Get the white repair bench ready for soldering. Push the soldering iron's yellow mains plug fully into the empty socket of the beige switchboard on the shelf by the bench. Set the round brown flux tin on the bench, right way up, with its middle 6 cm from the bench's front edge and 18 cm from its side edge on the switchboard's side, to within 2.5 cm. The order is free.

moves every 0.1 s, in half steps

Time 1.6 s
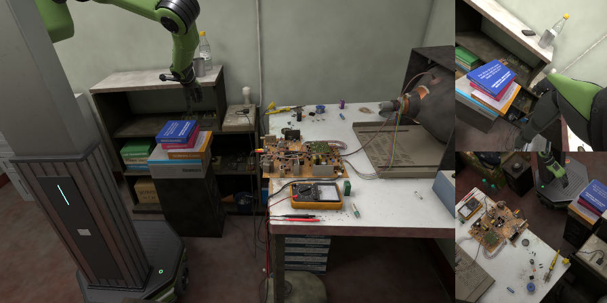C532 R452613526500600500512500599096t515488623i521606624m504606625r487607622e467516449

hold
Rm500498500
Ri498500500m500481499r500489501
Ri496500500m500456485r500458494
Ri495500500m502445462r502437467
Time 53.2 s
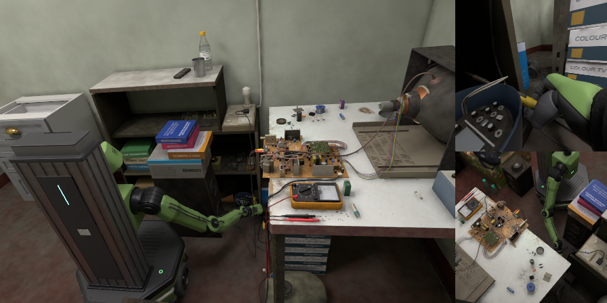C532 R514831585502576565599489511000t522540618i520557625m505540617r490542556e449768497

Rt494494503
Rt495502502m500499499
Rt498506501
Rt500505500
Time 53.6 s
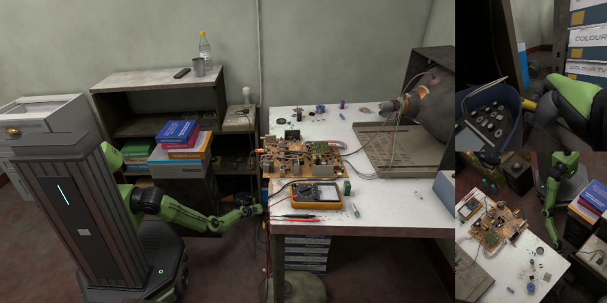C532 R514831585502576565599489511002t516532620i519556625m505541618r490542556e449768497

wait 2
Rt500502499
hold
Rm500498499
Rt499489503m500499499
Rt499483504
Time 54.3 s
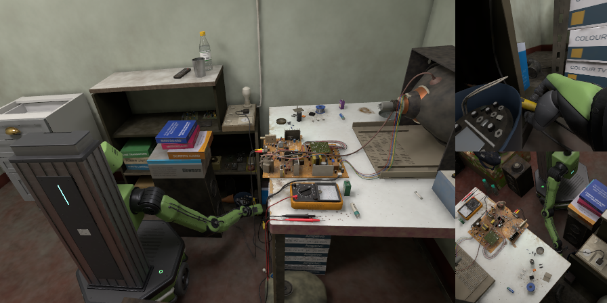C532 R514831585502576565599489511001t516533621i519556625m505541618r490542556e449768497

Rt499484503
Rt500490502
hold
Rt500498500
hold
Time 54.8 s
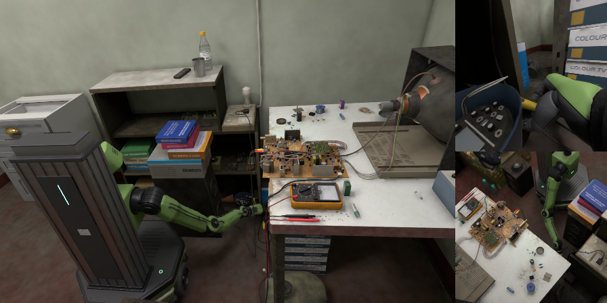C532 R514831585502576565599489511018t515516624i519556625m505541617r490542556e449768497

hold
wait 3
Ri501490496m500495494
Ri501488495m500494493
Ri500488494
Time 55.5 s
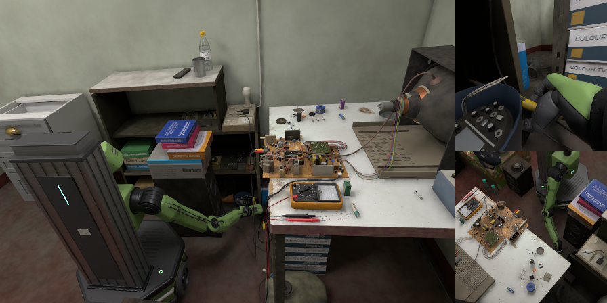C532 R514831585502576565599489511011t515516624i521547621m505537612r490542556e449768497

Ri499490494m500499499r500500501
Ri499489493m500502501
Ri499489492m500499498
hold
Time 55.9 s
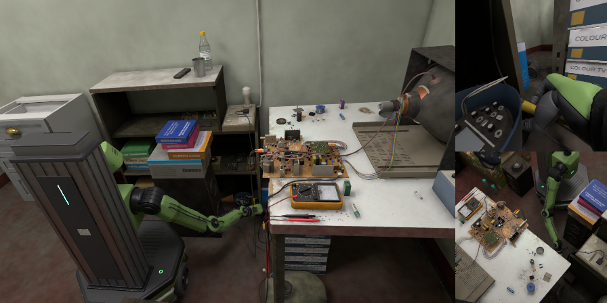C532 R515831585502576565599489511004t515516624i519534613m505536611r490542557e449768497

hold
Rm500499499
Ri500499499
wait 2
R507496496500502500500
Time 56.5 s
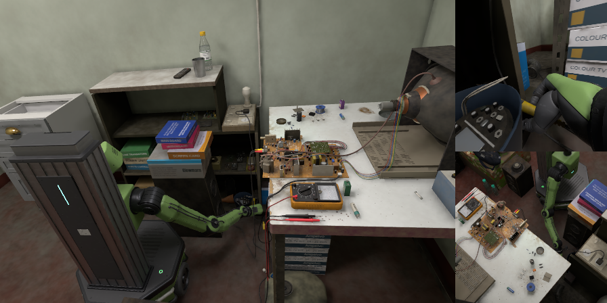C532 R515831585502576565599489511003t515516624i519532611m505535609r490542557e449768497

R514494491500504500500
R515492482i500498498
R511494475500502500500i499497497
R505496471501502502500i499496496
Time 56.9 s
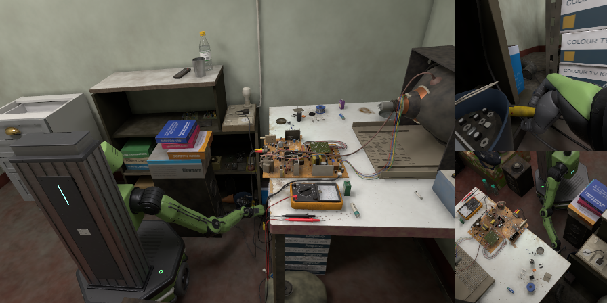C532 R517830581503576564599489508002t515516624i518530609m505534609r490542557e450768494

R500498468
R498498469i499497497
R498500473499500503500i498497496
R498500480i498496495
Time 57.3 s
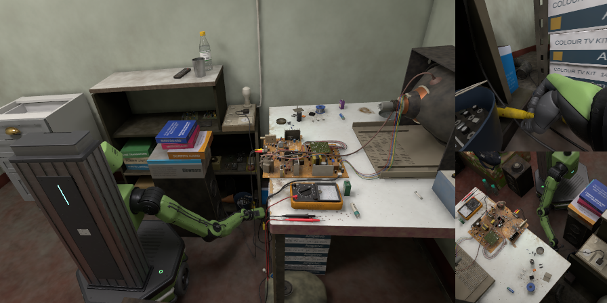C532 R517830575503576564599490508001t515515624i517528607m505534609r490542557e452767487

R497498484t500499501i498497496
Rt500500501
R497500497t500503501
Rt500503501
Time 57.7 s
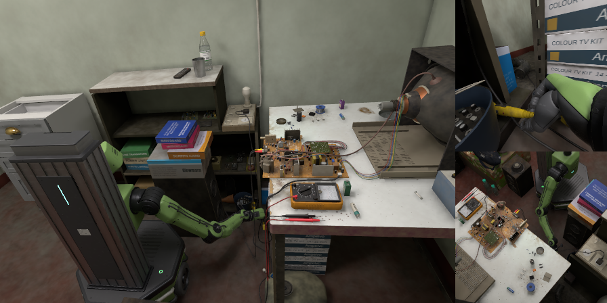C532 R517829573502577564599490508000t515515625i516526604m505534609r490542557e453766485

hold
Rt499500500
Rt500501499
Rt500501499
hold
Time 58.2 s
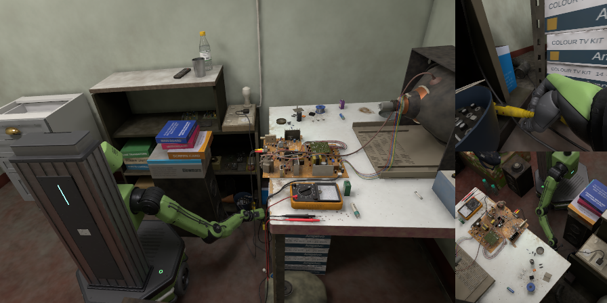C532 R517830573502577564599490508000t515516625i516526604m505534609r490542557e453767484

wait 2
R500506500t500509500i507532520m501527515r500498509
R500512500t500500499i508562521m501539516
R498516501498500501500t500490500i504575512m501546512
R496514501t500479500i500544502m501537503
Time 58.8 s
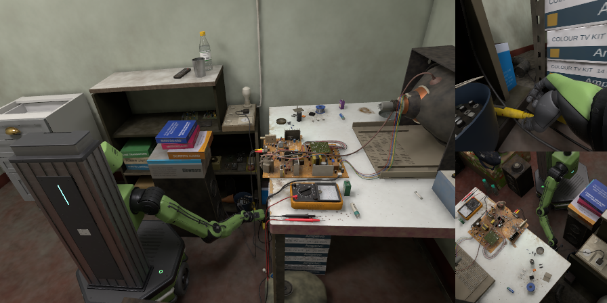C532 R516832573502577564599491508047t515516624i524583626m506572625r490540565e452767486

R494512500501500502500i500513499
R492510501501500502500i501496501
R492508501i501495501
R492506501
